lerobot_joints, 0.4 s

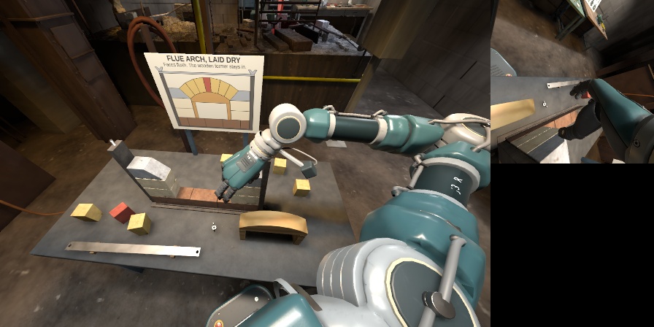R joints 97 82 -93 136 113 -57 -56, 351 -144 292, 27 4 -96, -17 99 0, 74, tips 15 2 125, 23 91 126, 6 91 126, -10 40 66, -22 39 60. Torso joints 682. Base. Camera 121 -42 682, 58 -32 -75, -48 -88 0
{"j1.pos": 97.5, "j2.pos": 81.5, "j3.pos": -92.9, "j4.pos": 136.3, "j5.pos": 112.8, "j6.pos": -57.2, "j7.pos": -55.6, "grip.pos": 77, "thumb_x.pos": 15.0, "thumb_y.pos": 2.0, "thumb_z.pos": 124.5, "index_x.pos": 23.5, "index_y.pos": 91.4, "index_z.pos": 125.7, "middle_x.pos": 6.1, "middle_y.pos": 91.3, "middle_z.pos": 125.7, "ring_x.pos": -10.1, "ring_y.pos": 40.5, "ring_z.pos": 66.4, "little_x.pos": -21.6, "little_y.pos": 38.7, "little_z.pos": 59.9, "t1.pos": 682.4, "forward.pos": 0.0, "left.pos": 0.0, "turn_left.pos": 0.0}

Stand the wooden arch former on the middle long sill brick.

{"j1.pos": 88.7, "j2.pos": 91.5, "j3.pos": -95.9, "j4.pos": 133.6, "j5.pos": 124.0, "j6.pos": -70.7, "j7.pos": -103.8, "grip.pos": 77, "thumb_x.pos": 15.0, "thumb_y.pos": 1.6, "thumb_z.pos": 124.5, "index_x.pos": 23.5, "index_y.pos": 91.6, "index_z.pos": 125.7, "middle_x.pos": 6.0, "middle_y.pos": 91.9, "middle_z.pos": 125.6, "ring_x.pos": -10.2, "ring_y.pos": 40.5, "ring_z.pos": 65.9, "little_x.pos": -21.3, "little_y.pos": 38.6, "little_z.pos": 59.8, "t1.pos": 682.5, "forward.pos": 0.0, "left.pos": 0.1, "turn_left.pos": 0.0}
